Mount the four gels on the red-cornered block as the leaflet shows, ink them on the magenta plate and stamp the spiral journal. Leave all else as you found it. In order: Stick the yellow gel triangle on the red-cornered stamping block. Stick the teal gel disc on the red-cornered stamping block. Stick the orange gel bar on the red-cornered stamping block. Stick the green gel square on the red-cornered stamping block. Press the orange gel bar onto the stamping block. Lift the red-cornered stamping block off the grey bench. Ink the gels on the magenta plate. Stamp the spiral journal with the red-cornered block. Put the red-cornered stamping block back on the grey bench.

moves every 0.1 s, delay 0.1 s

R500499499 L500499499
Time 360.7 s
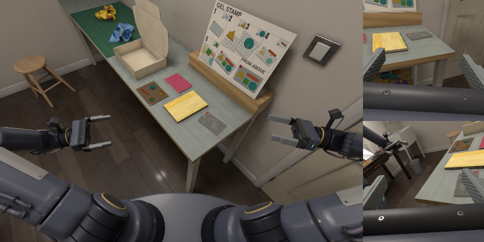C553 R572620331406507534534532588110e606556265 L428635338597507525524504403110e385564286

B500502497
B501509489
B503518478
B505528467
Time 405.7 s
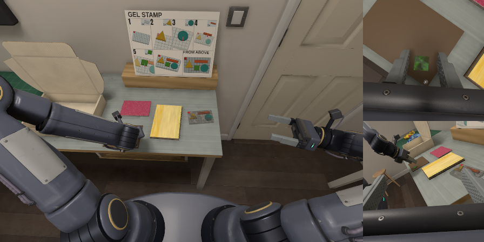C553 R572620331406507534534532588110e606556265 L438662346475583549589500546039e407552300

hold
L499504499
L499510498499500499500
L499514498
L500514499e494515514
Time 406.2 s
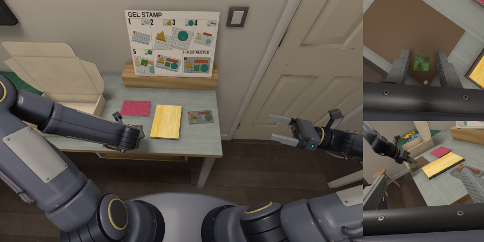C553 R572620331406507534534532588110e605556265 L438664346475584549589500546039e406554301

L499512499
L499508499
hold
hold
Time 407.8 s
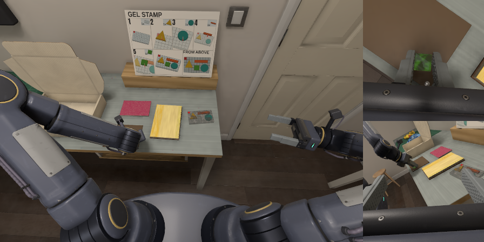C553 R572620331406507534534532588110e605556265 L438669345476584548589500545024e405559306

L514486506500510500500
L522486509500515500500
L527486511500518500500
L530487511500520500500
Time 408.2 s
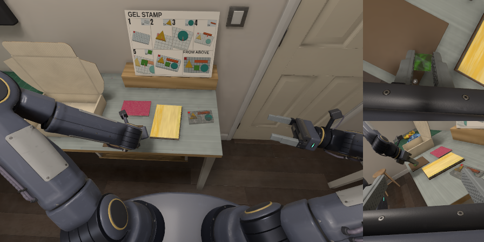C553 R572620331406507534534532588110e605556265 L445664348483584552595500531024e407555303

L529487512500520500500
L530489511500520500500
L530491511500520499500
L531493511500520499500
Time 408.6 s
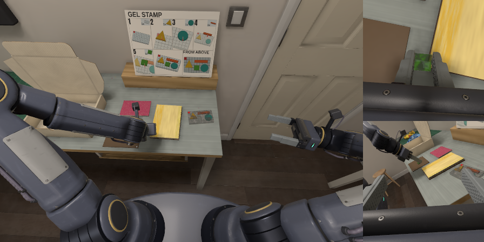C553 R572620331406507534534532588110e605556265 L458659353498584554600500503024e409552301

L529496511501520500500
L529499510501520500500
L529500510500520500500
L529500510500520499500e502508512
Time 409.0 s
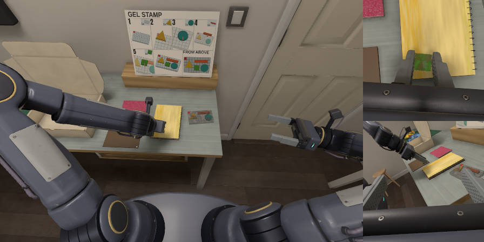C553 R572620331406507534534532588110e605556265 L470658358514584553597500474024e411553304

L530500510500520499500e503509513
L530499510500520500500e505509514
L529499509500520500500
L530499509500520500500
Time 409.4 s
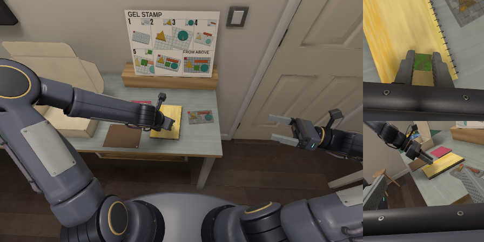C553 R572620330406507534534532588110e605556265 L483658362528584546586500448024e413556309

L529500509500520500500
L530500509500521500500
L528500509500521499500
L529500509501521499500
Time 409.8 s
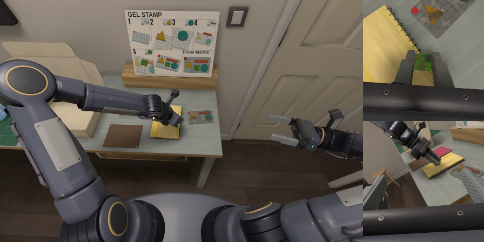C553 R572620330406507534534532588110e605556265 L495658366540584536568500426024e415562316

L528501509501520500500
L528502508501520500500
L528503508500520500500
L528504508500520500500
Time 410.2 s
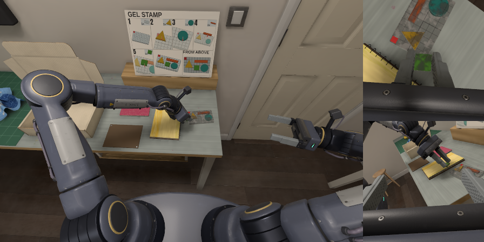C553 R572620330406507534534532588110e605556265 L507659370548584524544500410024e413575325

L528505509500520500500
L527504508501520499500
L525504507501518499500
L518503505501514500500
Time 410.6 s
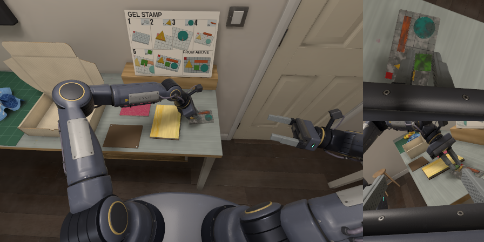C553 R572620330406507534534532588110e605555265 L518661373553584509518500402024e418590334

L512502503500509500500
hold
hold
hold
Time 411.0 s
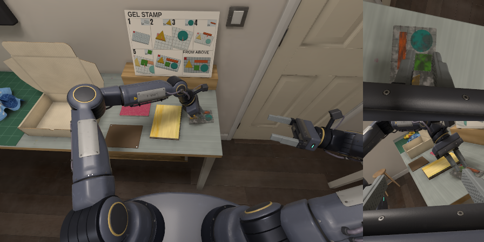C553 R572620330406507534534532588110e605555265 L523662375554584503507500400024e423597337

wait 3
L500503500
L500506501500499500500
L499510501500498500500
L499510501
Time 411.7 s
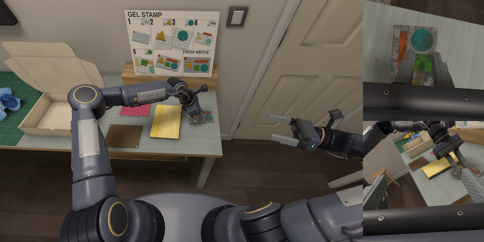C553 R572620330406507534534532588110e605555265 L523664375554584504507500400024e423597337

L499509500
L499505500
L499502499
hold
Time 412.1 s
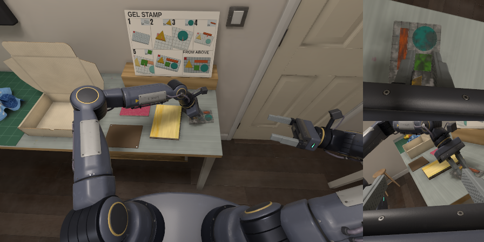C553 R572620330406507534534532588110e605555265 L523667376554584504509500400024e423599338

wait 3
L499499499
hold
hold
L499499499500500500503
hold
hold
L499499499
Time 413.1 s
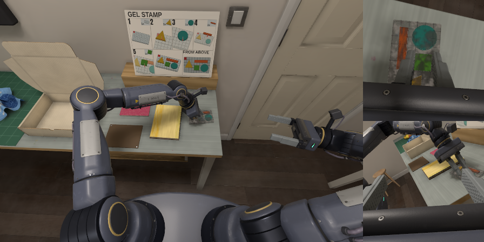C553 R572620330406507534534532588110e605555265 L523667375554584504509500400024e423599338

hold
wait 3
L499495499
L499492500501500500500
L499490505504500500500
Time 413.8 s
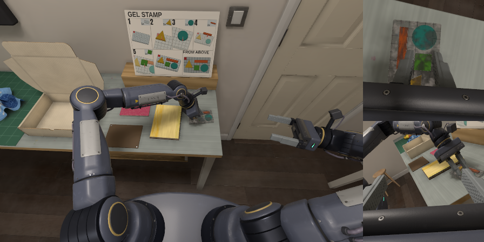C553 R572620330406507534534532588110e605555265 L523667375554584504509500400027e423599338

L499492510506500500500
L498497513507500501500
L498501512507500501500
L499505507505500500500
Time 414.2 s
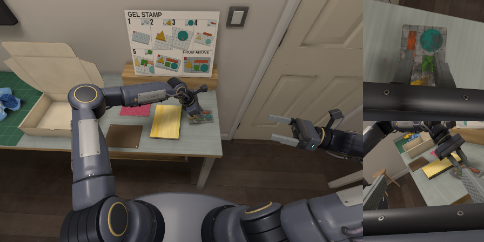C553 R572620330406507534534532588110e605555265 L522664379553584510509506401027e424597337

L499507502
L499506500
L499502499
L499498499
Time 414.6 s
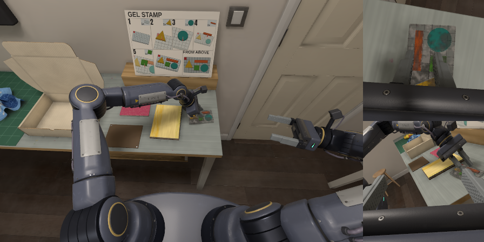C553 R572620330406507534534532588110e605555265 L522666381554583514509511401027e424597338

L500493499
L504491497495500500500
L508493493488500499500
L511499491484500499500
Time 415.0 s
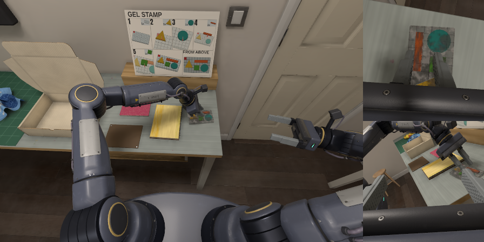C553 R572620330406507534534532588110e605556265 L523664381553584512509508401027e424597338

L511504491485500498500
L507507494491500499500
L501508498
L499505499
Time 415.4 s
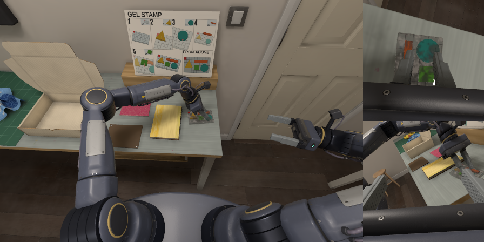C553 R572620330406507534534532588110e605555265 L527665378555584496509489401027e429603340

hold
L498498500
L498492500
L499485500
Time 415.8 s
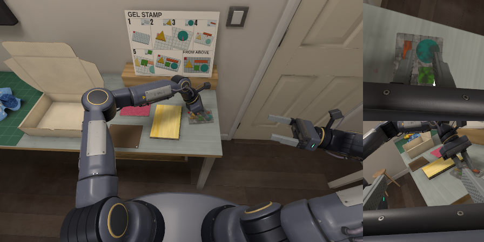C553 R572620330406507534534532588110e605556265 L527666378555584496509489401027e429603340

L500482499
L499488499
L499494499
hold
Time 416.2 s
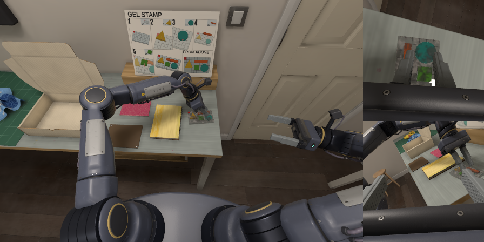C553 R572620330406507534534532588110e605555265 L527661378554584496509489401027e429600340

hold
L495499499501500499540
L489499499503500498540
L480501499505500497540
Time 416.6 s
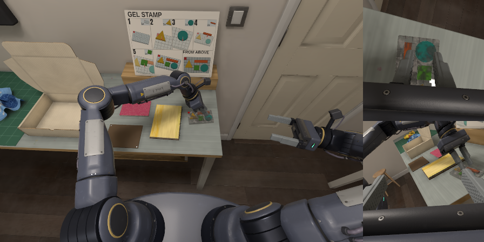C553 R572620330406507534534532588110e605555265 L526660378555583496509490401027e428600339

L473503499507500497540
L475504499507499497540
L483502499505499498539
L491501499503500499500
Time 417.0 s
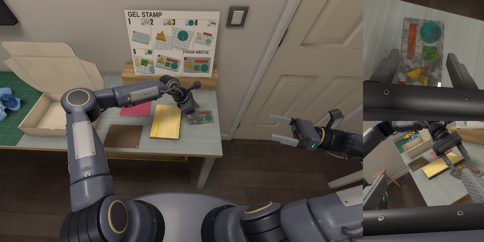C553 R572620330406507534534532588110e605555265 L517662378558581504509498400075e418600336

hold
hold
hold
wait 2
L500505499
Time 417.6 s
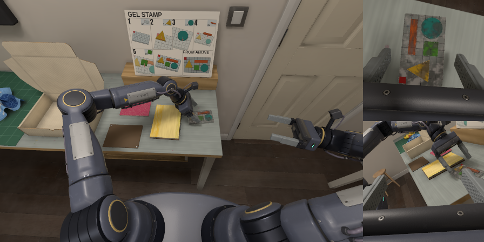C553 R572620330406507534534532588110e605556265 L516662378559581505509500400093e415600335

L499510499
L499515500
L499517500
L500515499
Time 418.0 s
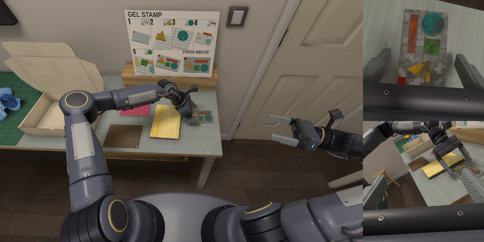C553 R572620330406507534534532588110e605555265 L516666378559581505509500400093e415602336

L499510499
L499505499
hold
hold
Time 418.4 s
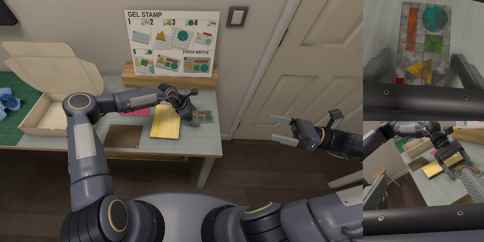C553 R572620330406507534534532588110e605555265 L516671378559581505509500400093e416604336

hold
L500499499500500500460
L500499499500500500460
L499499499500500500460
L499499499500500500460
L499499499500500500460
